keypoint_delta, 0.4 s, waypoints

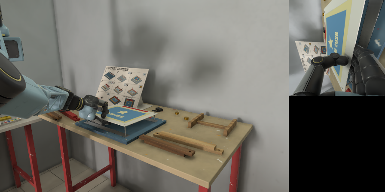R -195 346 1012, 55 49 68, -31 87 -38, 0, tips 0 17 142, 30 26 183, 0 26 183, -30 26 183. Camera 433, -1 25 97, 100 2 0

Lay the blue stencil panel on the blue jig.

R501503499499500501499500501t500498500i500493498m500493499r500494498
